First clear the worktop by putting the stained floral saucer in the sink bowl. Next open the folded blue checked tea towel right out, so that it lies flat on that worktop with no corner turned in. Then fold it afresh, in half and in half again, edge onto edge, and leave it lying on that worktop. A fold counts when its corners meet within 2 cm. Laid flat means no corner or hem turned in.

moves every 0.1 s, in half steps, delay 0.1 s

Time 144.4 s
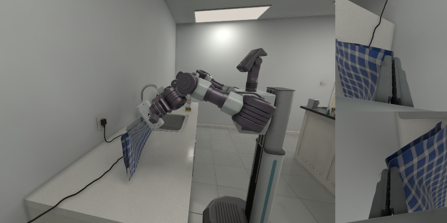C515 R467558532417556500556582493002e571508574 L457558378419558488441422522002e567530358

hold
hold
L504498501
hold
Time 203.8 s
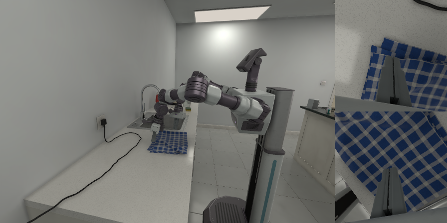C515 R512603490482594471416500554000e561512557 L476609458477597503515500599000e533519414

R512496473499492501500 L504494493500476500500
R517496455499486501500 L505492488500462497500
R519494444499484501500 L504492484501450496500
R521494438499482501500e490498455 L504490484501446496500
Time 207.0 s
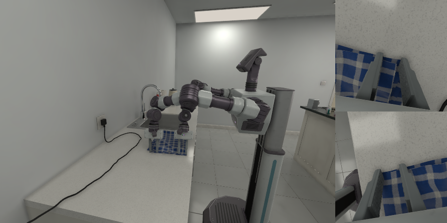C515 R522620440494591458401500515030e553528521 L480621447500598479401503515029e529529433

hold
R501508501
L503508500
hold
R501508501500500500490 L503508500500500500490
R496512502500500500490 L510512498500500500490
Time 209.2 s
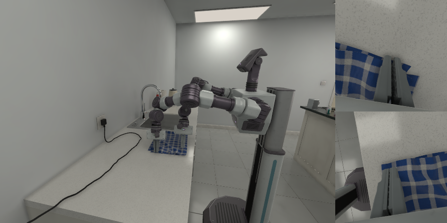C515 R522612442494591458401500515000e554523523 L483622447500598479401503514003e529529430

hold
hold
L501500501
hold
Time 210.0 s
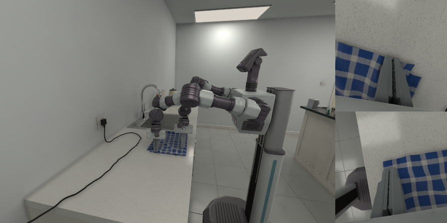C515 R522611442494591458401501515000e554522524 L483621447500598479401503514001e529528430

R509500502503502500540 L501498501
R519498503506504500500 L500490500
R526498502507506501500 L500482500
R526498502507506501500 L501478501
R517498502
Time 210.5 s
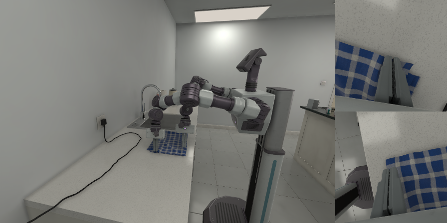C515 R525611443493592461402500517000e555520523 L482620447500598479401503514001e529527430

hold
L504498501
hold
hold
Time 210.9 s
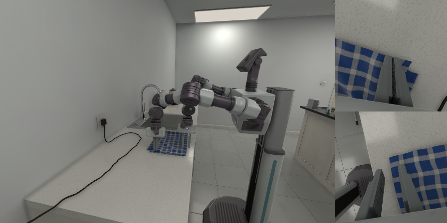C515 R527611443492593463402499519030e555519522 L482618447500598479401503514001e529526430

R504498501
hold
hold
hold
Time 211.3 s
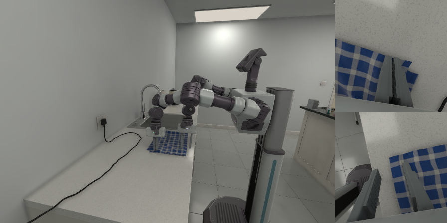C515 R527611443492593463402500519040e555519522 L482618447500598479401503514001e529526430

hold
hold
hold
L503500503
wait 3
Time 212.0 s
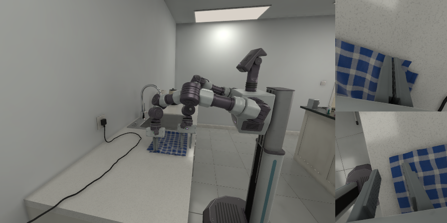C515 R527611443492593463402500519040e555519522 L482618447500598479401503514001e529526430

R501510493 L499498501
R496522483501502501500 L493498502
R493532478502504504500 L487500502
R492534479502504504500 L485500502
R495530485502504504500 L486500503
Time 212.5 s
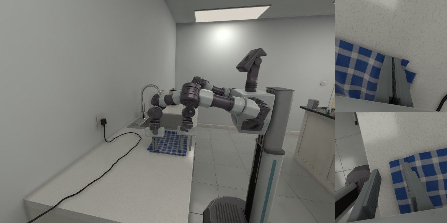C515 R526615440491593464402499520040e555522519 L480618447500598479401503514001e529527432

R500524492500502503500 L487502505
R501516499 L492504503
R503512503 L494502503
R503510503 L499500501
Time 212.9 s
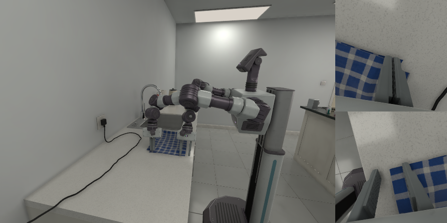C515 R525620437489593464402497522039e554526515 L477619448500598479401503514001e529529437

hold
hold
hold
hold
hold
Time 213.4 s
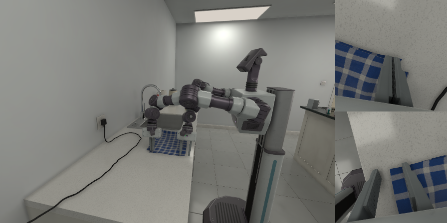C515 R524620437488593464402496522039e554526515 L477619448500598479401503514001e529530437

L501498499
hold
hold
L501500501
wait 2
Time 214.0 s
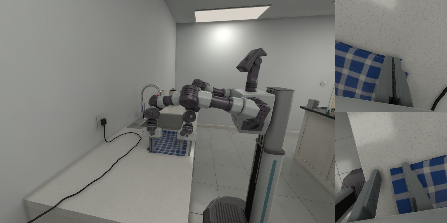C515 R524620437488593464402496522039e554526515 L477619448500598479401503514001e529530437

hold
L501500501500500500518
L500500503
L499500504501500501500
L496502504504500501500
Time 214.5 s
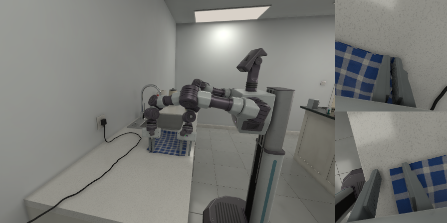C515 R524620437488593464402496522039e554526515 L476619448500598479401503514010e529531438

L492504506512502505500
L485506508520502508500
L481504509527502509500
L476502511530502509500
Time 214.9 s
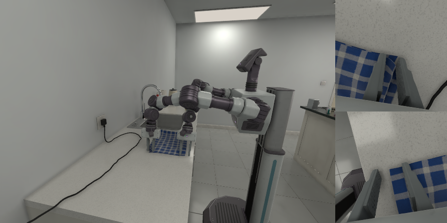C515 R524620437488593464402496522039e554526515 L474620449497599486401499515019e528530433

L472500512530502509500
L472496515527502509500
L478482515521500506500
L488468513517500505500
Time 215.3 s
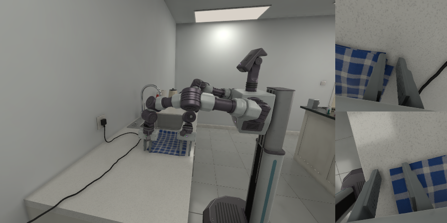C515 R524620437488593464402496522039e554526515 L468620451491599506402491515019e529532422

R504508504 L498458511
L507460507
L507472504
hold
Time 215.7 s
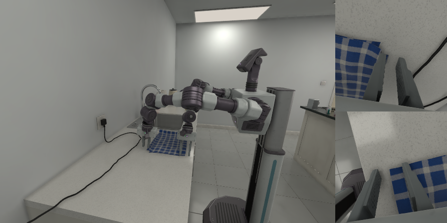C515 R525620437488593464402496522039e554526516 L467615453489598514402487514019e530529418

hold
hold
R497512503500500497461
R489516503
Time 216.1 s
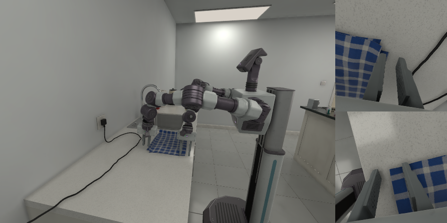C515 R524620437488593464402496522039e554526516 L467612453489598513402487514019e530528418

R485518505
R486518503
R490518502 L501500501501500499500
R492516503
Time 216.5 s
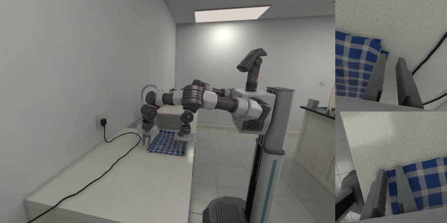C515 R521621438488592464402496522016e554527515 L467612453489598513402487514019e530528418

hold
hold
hold
hold
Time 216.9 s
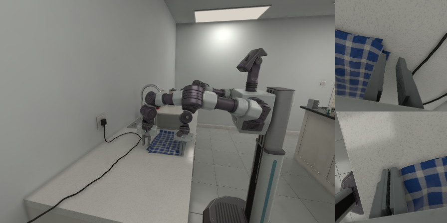C515 R520622437489592464402497521002e554528515 L467612453490598514402488514019e530528418

L503498500
L503498500
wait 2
L511504497491502495515
L518510492483502489500
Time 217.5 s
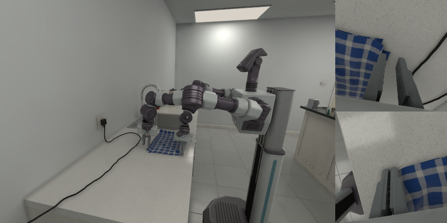C515 R520622437489592464402497522002e554528515 L467612453490599514402488514020e530528418

L525516488475504485500
L529520486472504483500
L528522488475504485500
L521524492483502489500
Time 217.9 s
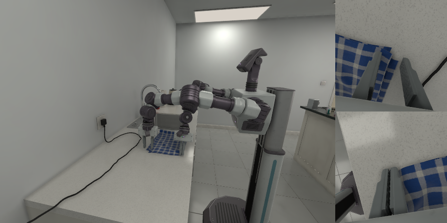C515 R520622437489592463402497521002e554528515 L472616451501600498402501518034e529529430

L514526494490502493500
L508528497
L506522500
L504516501
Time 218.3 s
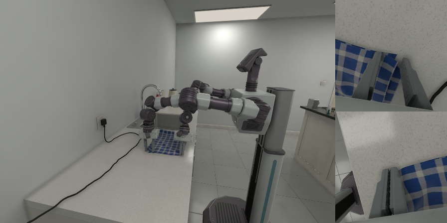C515 R520622437489592463402497522002e554528515 L474621450505600492402506519034e528534439

hold
L503510500
hold
hold
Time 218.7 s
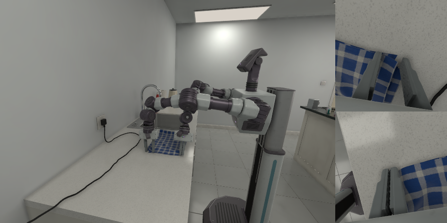C515 R520622437489592463402496522002e554528515 L474621450505600492402506519034e528535439

L503510497
L503510494499500499500
hold
hold
hold
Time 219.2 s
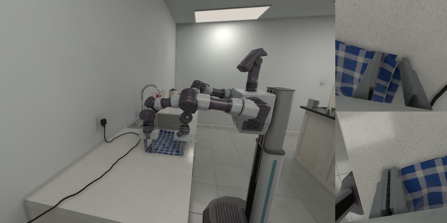C515 R520622437489592463402497522002e554528515 L474621450506600492402507519034e528536440

L510514495500500500490
L515518495500500500490
L520520494499500501490
L518520495499500501490
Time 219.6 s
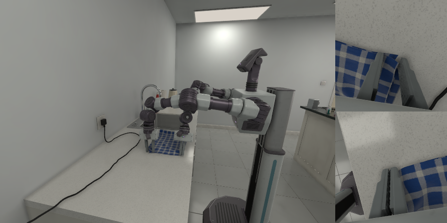C515 R520621437489592463402496522002e554529514 L475622449506600492402507518025e528535438

L513518495499500501490
L511518497499500499491
L508518497499500499493
L507516498499500499495
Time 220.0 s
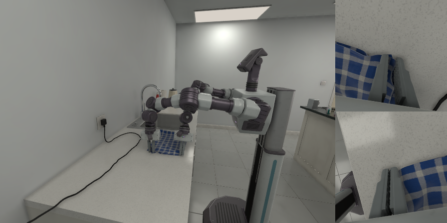C515 R520622437489592464402496522002e554528514 L477622449505600492402507518010e528534433

L507516498500500500495
hold
hold
hold
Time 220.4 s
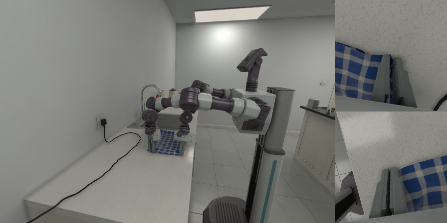C515 R520622437489592463402496522002e554528514 L477622448505600493402506518008e528533432

R503504506 L506510500
R505494507 L506504500
R503480508 L507498501
R502466513 L509490502497500500500
R499456521 L512484505497500500490
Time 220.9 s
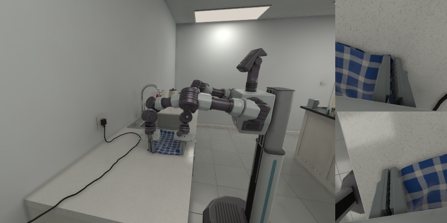C515 R520620438489593464402497522002e554527515 L477622448506600492402507518005e528533432

R500454527 L512482508
R497456527 L512484508
R498464523 L509486505
R501478514 L509490502
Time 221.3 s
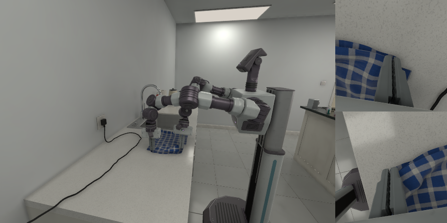C515 R520612443489593464402497522002e555521520 L478619449506599491402507518002e528530432

hold
R504498501 L506498500
hold
hold
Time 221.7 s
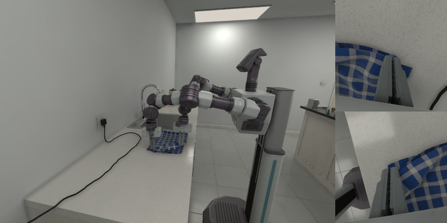C515 R519609444489593464402497522002e555519522 L478618450506599491402507518002e529529432

hold
hold
L507498501
hold
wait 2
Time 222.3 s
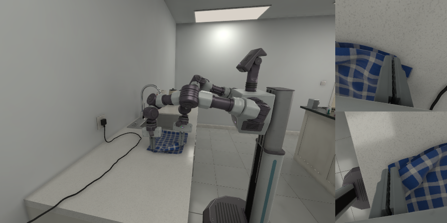C515 R519609444489593464402497522002e555519522 L479617450506599491402507518002e529529432

R502498504 L504492504
R502496504 L505484507
R502494507 L503476511
R503492506 L505474513
R503492506 L505474513
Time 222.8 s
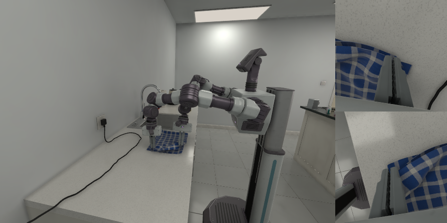C515 R519609445489593464402497522002e555519522 L478615450505599491402507518002e529528433

R502494504 L503478508
L504486504
hold
hold
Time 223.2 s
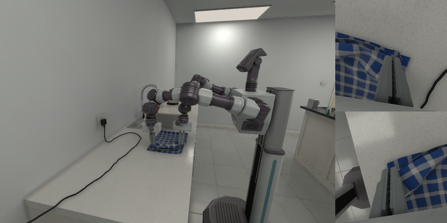C515 R519608445489593464402497522002e556518523 L478611452506599491402507518002e529526435

hold
R506478514497500503500 L506478517509500502500e504484493
R508456527494500503500 L508456532517500505500
R510436539492500503500 L510432548524500506500
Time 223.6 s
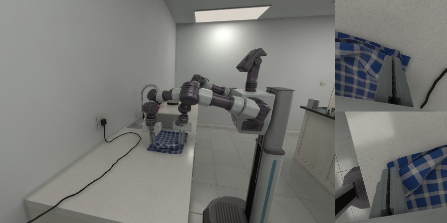C515 R519607446489593464402497521002e556518524 L478610453505600493402506518002e530525434

R513428545489500503500 L512422558530500506500e515456460
R513424548489500503500 L512416560531500507500e517456458
R513424548489500503500 L511414562533500509500e517464455
R512434541490500505500 L511424553530500506500
